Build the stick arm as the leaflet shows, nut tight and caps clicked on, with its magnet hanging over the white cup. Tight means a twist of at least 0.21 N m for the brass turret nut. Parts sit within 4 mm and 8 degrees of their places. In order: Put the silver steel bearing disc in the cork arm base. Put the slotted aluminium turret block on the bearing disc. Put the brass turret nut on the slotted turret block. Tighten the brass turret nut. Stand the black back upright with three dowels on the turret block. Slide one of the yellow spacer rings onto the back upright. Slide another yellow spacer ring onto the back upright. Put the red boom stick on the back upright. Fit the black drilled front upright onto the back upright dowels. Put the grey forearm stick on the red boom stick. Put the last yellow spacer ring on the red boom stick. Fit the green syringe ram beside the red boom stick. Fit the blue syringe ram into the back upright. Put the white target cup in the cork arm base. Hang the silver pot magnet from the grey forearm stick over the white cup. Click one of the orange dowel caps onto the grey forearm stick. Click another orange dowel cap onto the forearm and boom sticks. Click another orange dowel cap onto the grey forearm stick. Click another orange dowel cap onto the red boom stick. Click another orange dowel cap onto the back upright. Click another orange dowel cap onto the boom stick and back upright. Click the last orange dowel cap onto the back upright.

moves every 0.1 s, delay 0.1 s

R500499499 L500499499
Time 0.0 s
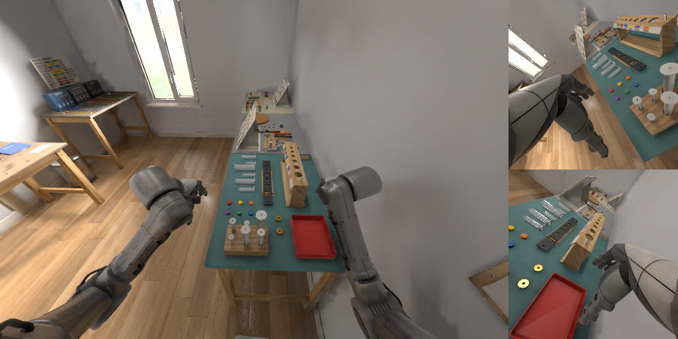C539 R562630359500600500509500600104t509490633i525612635m507613635r489613631e574641274 L446621347500600500491500400104t509510633i525388635m506387635r489387631e397634285 E505539

R500497499 L500497499
R500492499e500492501 L500492499e500492501
R501485499e500484500 L501484499e500484500
R501478498e500478500 L501478499e500479501
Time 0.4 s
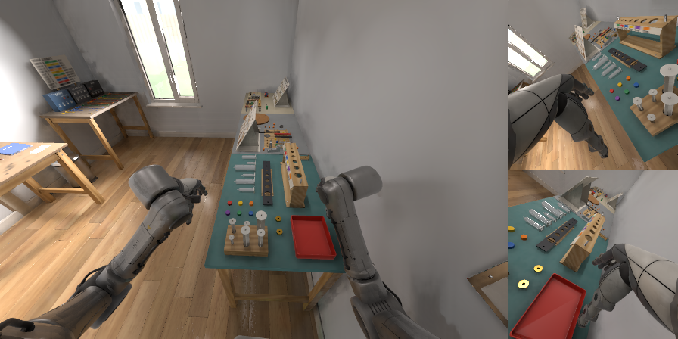C539 R562630359500600500509500600104t509490633i525612635m507613635r489613631e574642275 L446621347500600500491500400104t509510633i525388635m506387635r489387631e397635285 E505539

R500473498e500477504 L500473498e501477504
R500473499e500477505 L500473498e501477504
R500475500e500477503 L500476499e501478503
R500478499e500478501 L500478499e501479501
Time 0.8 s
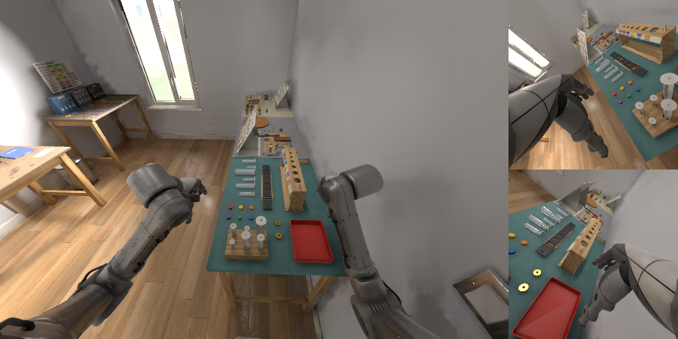C539 R562629359500600500509500600104t509490633i525612635m507613635r489613631e574642276 L446619347500600500491500400104t509510633i525388635m506387635r489387631e397635286 E505539

R500479499e500479500 L500479499e500479500
R501479498e500479500 L501478498e500479501
R501480498e500479500 L501480498e500479500
R500479499e500479500 L501479499e500479500
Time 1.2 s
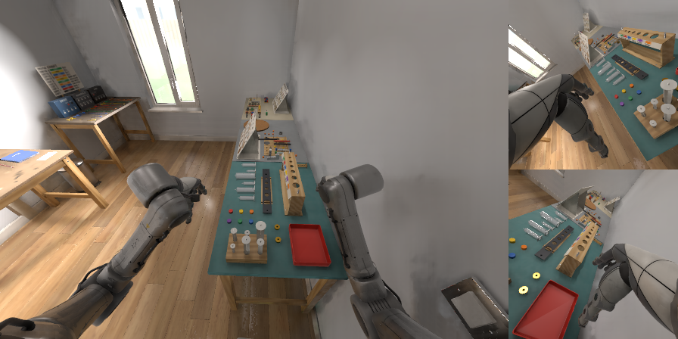C539 R562629359500600500509500600104t509490633i525612635m507613635r489613631e574641276 L447620347500600500491500400104t509510633i525388635m506387635r489387631e398634286 E505539

R500479499e500478501 L500479499e500479500
R500480499e500479500 L500480499e500480499
R500485499e501481496 L500485499e499482495
R500492499e500489497 Le499489496
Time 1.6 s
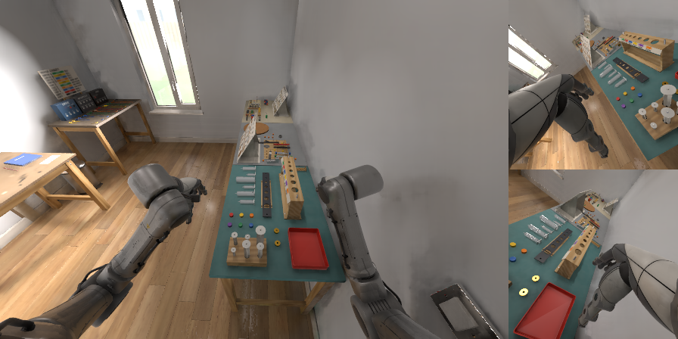C539 R562629359500600500509500600104t509490633i525612635m507613635r489613631e574642275 L447620347500600500491500400104t509510633i525388635m506387635r489387631e397635286 E505539

hold
L500499499
hold
hold
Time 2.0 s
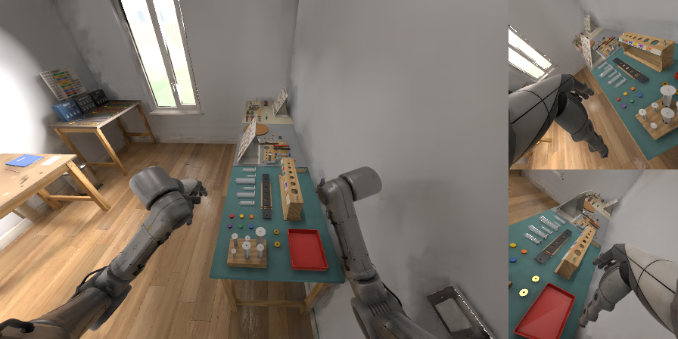C539 R562631359500600500509500600104t509490633i525612635m507613635r489613631e574642274 L446622347500600500491500400104t509510633i525388635m506387635r489387631e397634284 E505539

hold
B500503500
B501509500
B503516499
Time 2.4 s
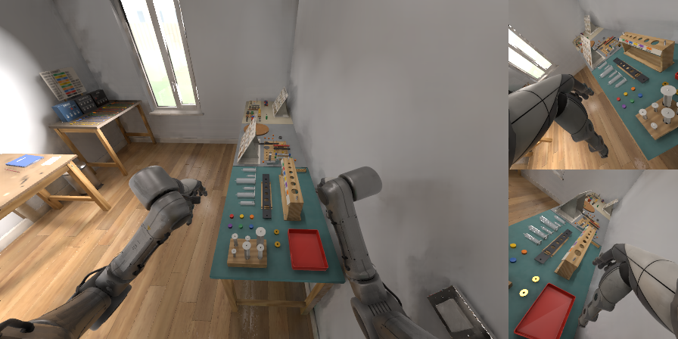C539 R562631359500600500509500600104t509490633i525612635m507613635r489613631e573642275 L446621347500600500491500400104t509510633i525388635m506387635r489387631e396634285 E505539

B504523499
B505531499
B506538499
B507544499
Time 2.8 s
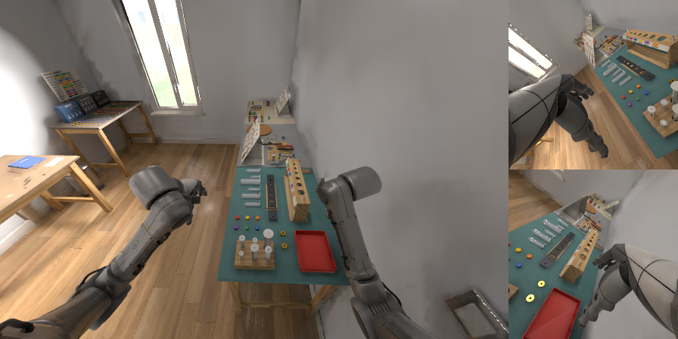C539 R562631359500600500509500600104t509490633i525612635m507613635r489613631e575641274 L446621347500600500491500400104t509510633i525388635m506387635r489387631e398634284 E505539

B508549499
B509554499
R499499499 B510559498
B511563498
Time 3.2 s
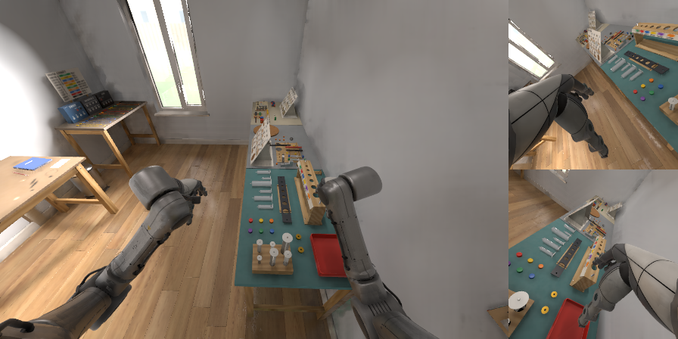C539 R562631359500600500509500600104t509490633i525612635m507613635r489613631e573641275 L446621347500600500491500400104t509510633i525388635m506387635r489387631e396634285 E505539

B511566498
B511568498
B511571498
B511571498
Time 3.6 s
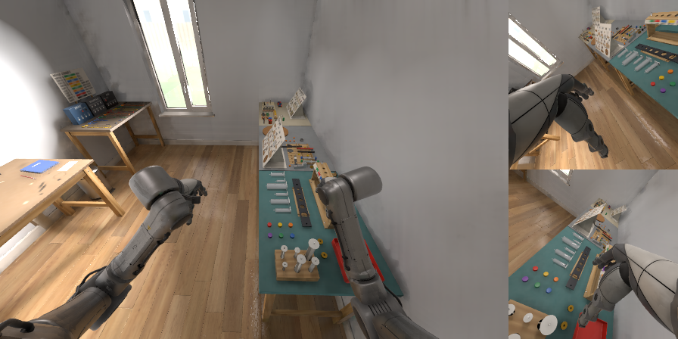C539 R562630359500600500509500600104t509490633i525612635m507613635r489613631e578642273 L446621347500600500491500400104t509510633i525388635m506387635r489387631e401634283 E505539

B511570498
B511569498
B511569499
B511566499
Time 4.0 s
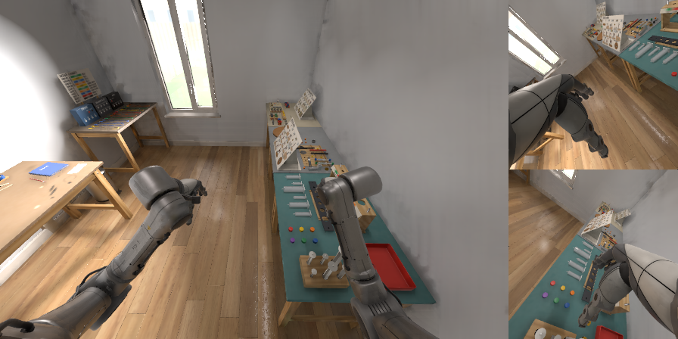C539 R562630359500600500509500600104t509490633i525612635m507613635r489613631e574642274 L446621347500600500491500400104t509510633i525388635m506387635r489387631e397634284 E505539

B511562498
B510558498
B509554498
B508549499
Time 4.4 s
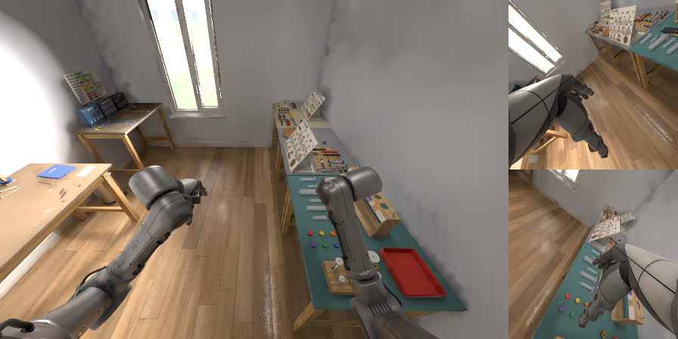C539 R563630359500600500509500600104t509490633i525612635m507613635r489613631e578641273 L447622347500600500491500400104t509510633i525388635m506387635r489387631e401634283 E505539

B507543499
B506537499
B505529499
B503523499
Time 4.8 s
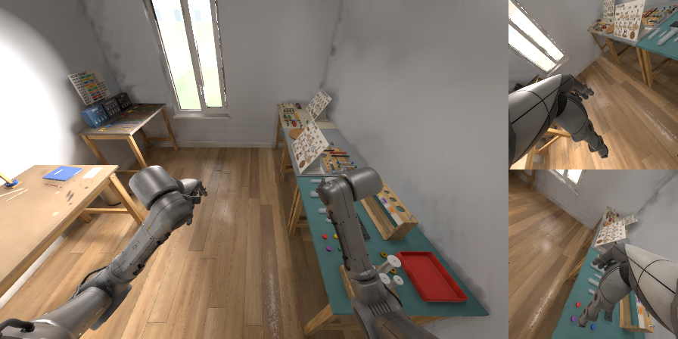C539 R563630359500600500509500600104t509490633i525612635m507613635r489613631e577642274 L447622347500600500491500400104t509510633i525388635m506387635r489387631e400634284 E505539

B502515500
B501508500
B502503499
B504502498
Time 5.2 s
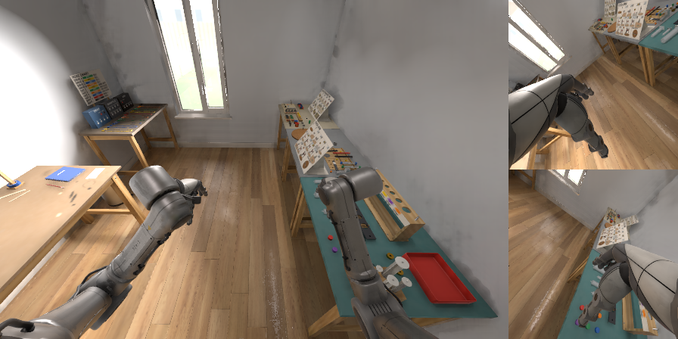C539 R563630358500600500509500600104t509490633i525612635m507613635r489613631e575642274 L447621347500600500491500400104t509510633i525388635m506387635r489387631e398634284 E505539

B508503496
B512505494
B516508491
B520510489
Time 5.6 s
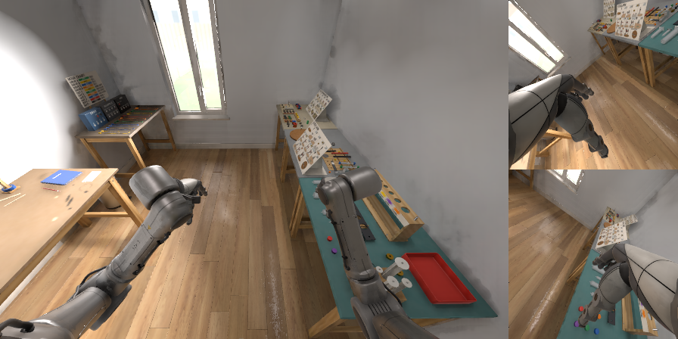C539 R562630359500600500509500600104t509490633i525612635m507613635r489613631e574642275 L446621348500600500491500400104t509510633i525388635m506387635r489387631e397634284 E505539

B523511487
B527513485
B531515483
B535516482
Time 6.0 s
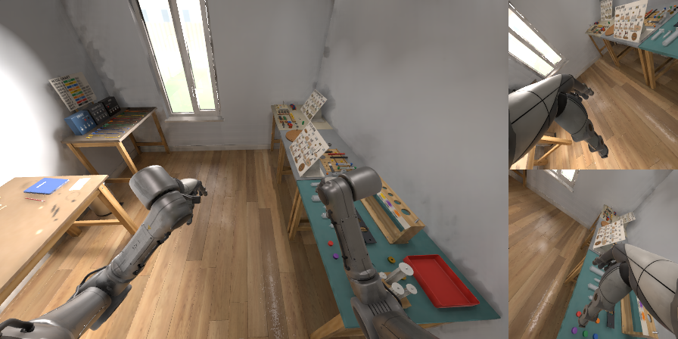C539 R562630359500600500509500600104t509490633i525612635m507613635r489613631e574642275 L446621347500600500491500400104t509510633i525388635m506387635r489387631e397634285 E505539

B538517480
B541519478
B544521476
B546522475
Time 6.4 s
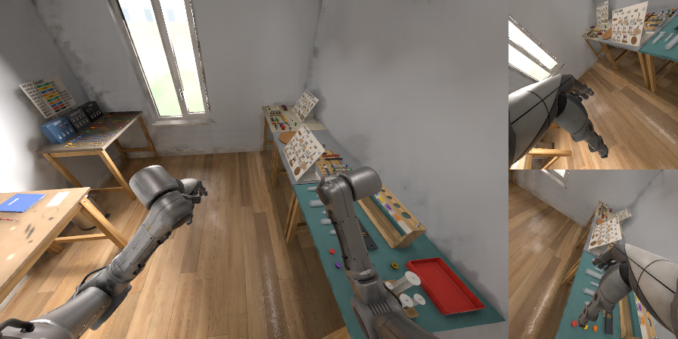C539 R562630359500600500509500600104t509490633i525612635m507613635r489613631e574641273 L446621347500600500491500400104t509510633i525388635m506387635r489387631e397634282 E505539

B549523473
B552524472
B554524471
B556525470
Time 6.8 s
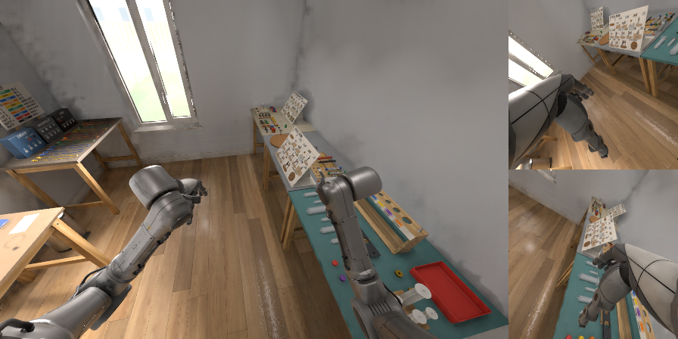C539 R562630359500600500509500600104t509490633i525612635m507613635r489613631e574642275 L447621347500600500491500400104t509510633i525388635m506387635r489387631e397634285 E505539

B558526469
B559527469
B560528468
B561528467
